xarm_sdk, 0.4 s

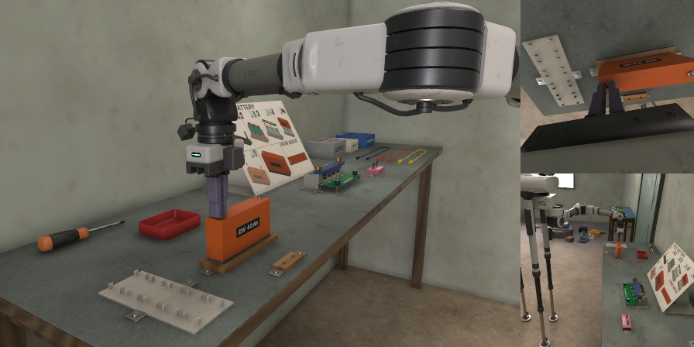R 744 231 108, 0 1 -100, 6 -100 -1, 7. Base. Camera 318 763 323, 52 -83 -22, -85 -53 -1
arm.set_servo_cartesian([744.2, 230.9, 107.8, -179.7, 0.1, 3.2])
arm.set_gripper_position(57)
base.move(0.0, 0.0, 0.0)

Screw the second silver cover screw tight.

arm.set_servo_cartesian([744.7, 230.3, 107.7, -180.0, 0.3, -51.7])
arm.set_gripper_position(0)
